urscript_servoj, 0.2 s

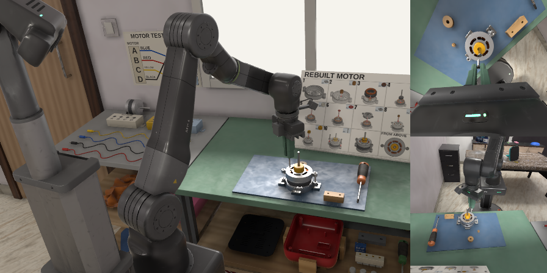R joints 15 37 83 0 60 -157, 534 -191 141, 0 0 -100, -61 -79 0, 8. Torso joints 394. Base. Camera -550 -576 813, 75 48 -45, 48 -87 -13
servoj([0.2545, 0.6444, 1.4503, -0.0025, 1.0447, -2.7356])
rq_move(237)
set_torso([0.394])
set_base([0.000, 0.000, 0.0000])

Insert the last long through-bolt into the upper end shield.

servoj([0.2072, 0.6630, 1.4393, -0.0007, 1.0377, -2.9125])
rq_move(254)
set_base([0.000, 0.000, -0.0003])
